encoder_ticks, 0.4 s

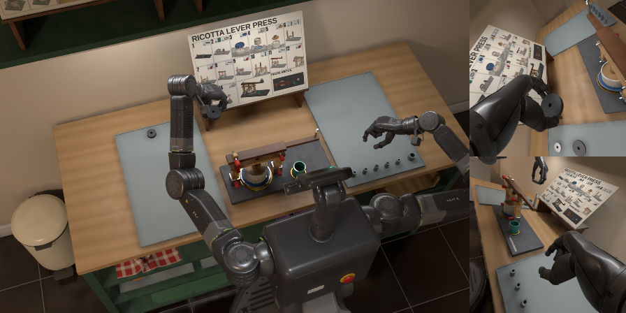R joints 91 105 -87 111 137 -56 -44, 351 -387 151, 1 37 -93, 76 60 25, 15, tips 15 26 124, 15 69 125, 7 43 74, -10 41 66, -22 39 60. L joints 85 14 -31 57 71 -102 -42, 611 111 236, 0 2 -100, -26 97 2, 48, tips 15 -14 124, 24 -77 125, 6 -76 125, -10 -42 56, -22 -42 51. Torso joints 231. Base. Camera -410 425 1708, 48 -19 -86, -35 -94 1
3078,3241,1063,3313,3607,1411,1552,15,15,26,124,15,69,125,7,43,74,-10,41,66,-22,39,60,3017,2206,1699,2701,2858,893,1574,48,15,-14,124,24,-77,125,6,-76,125,-10,-42,56,-22,-42,51,231,0,0,2048

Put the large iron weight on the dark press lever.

3078,3241,1063,3314,3606,1412,1552,15,16,26,124,15,68,125,7,43,74,-10,41,66,-21,39,59,3104,2167,1538,2723,3029,935,1631,33,17,-40,119,23,-65,123,6,-61,121,-10,-42,56,-22,-42,51,231,0,0,2048
